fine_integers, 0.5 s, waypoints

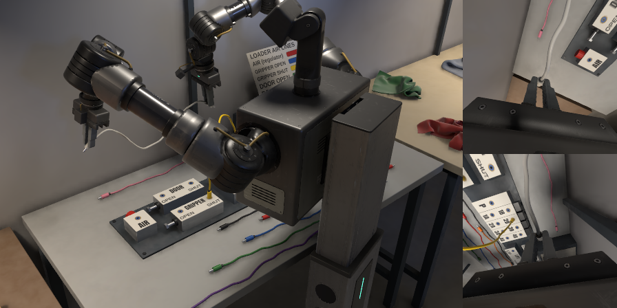R 517 -183 267, -2 -14 -99, 96 -28 2, 12. L 621 246 268, 15 13 -98, -99 6 -14, 12. Base. Camera -474 985 1002, 52 -68 -53, -79 -61 0
51674,-18281,26745,24289,18238,-1479,1195,62083,24615,26811,-20270,21314,-129,1199,0,0,0

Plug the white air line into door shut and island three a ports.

52617,-16133,33820,25369,18837,1203,16,62480,24121,33867,-22209,21391,-2400,0,1,0,0
